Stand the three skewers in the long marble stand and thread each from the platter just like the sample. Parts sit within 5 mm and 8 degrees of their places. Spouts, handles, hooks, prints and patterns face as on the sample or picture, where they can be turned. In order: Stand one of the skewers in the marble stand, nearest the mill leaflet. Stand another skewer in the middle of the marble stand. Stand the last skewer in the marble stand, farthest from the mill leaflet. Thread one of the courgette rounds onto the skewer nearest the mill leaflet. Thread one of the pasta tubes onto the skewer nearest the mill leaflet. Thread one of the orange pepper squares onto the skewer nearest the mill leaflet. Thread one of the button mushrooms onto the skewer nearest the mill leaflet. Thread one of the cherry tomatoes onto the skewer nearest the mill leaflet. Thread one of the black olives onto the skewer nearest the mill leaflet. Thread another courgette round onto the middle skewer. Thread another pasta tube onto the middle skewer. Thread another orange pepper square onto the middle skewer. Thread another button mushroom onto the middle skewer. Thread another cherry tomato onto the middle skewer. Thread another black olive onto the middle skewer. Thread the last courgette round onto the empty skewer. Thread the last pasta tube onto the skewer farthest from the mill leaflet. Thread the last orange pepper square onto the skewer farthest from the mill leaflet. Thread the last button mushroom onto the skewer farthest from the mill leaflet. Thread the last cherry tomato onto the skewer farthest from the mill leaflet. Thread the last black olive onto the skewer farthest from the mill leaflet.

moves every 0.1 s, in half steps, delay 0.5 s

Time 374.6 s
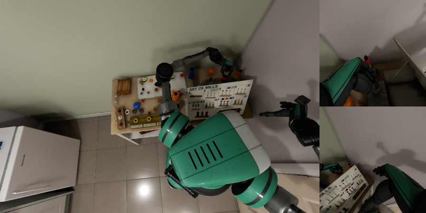C569 R608659302467584544589513543096t515488623i521606624m504606625r487607622l472604602e621632189 L594724389513589456405499469008t516470624i516438625m506456573r490460564l479460558e490674365

hold
Lt500495500i500504500
hold
L500498500
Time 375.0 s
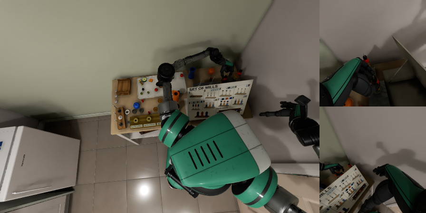C569 R608659302467584544589513543096t515488623i521606624m504606625r487607622l472604602e621632189 L594726390512589456404499473016t515475624i515432625m506456574r490460566l478460559e492675365

Lt500496500i500504500
hold
Lt500496500i500504500
L502498500t500498499i500502499
L500496500500498498500t501496499i501504499m500500498r500500498l501500498e496492498
